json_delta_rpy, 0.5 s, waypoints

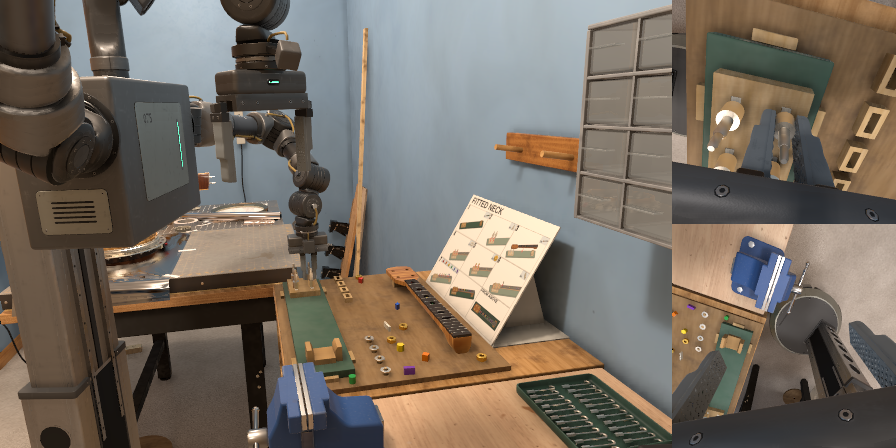R 381 -280 1342, 0 0 -100, -70 -72 0, 110. L 345 421 944, 0 0 -100, 98 21 0, 17. Base. Camera 502 -921 1417, -5 97 -23, 100 4 -4

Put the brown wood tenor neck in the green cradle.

{"right": {"position": {"x": 0.0, "y": 0.1, "z": 0.0}}, "left": {"position": {"x": 0.1, "y": 0.1, "z": -0.2}, "rotation": {"roll": -0.1, "pitch": 0.0, "yaw": 0.0}, "grip": 0.24}, "base": {"forward": 0.4, "left": 0.0, "turn_left": 0.0}}
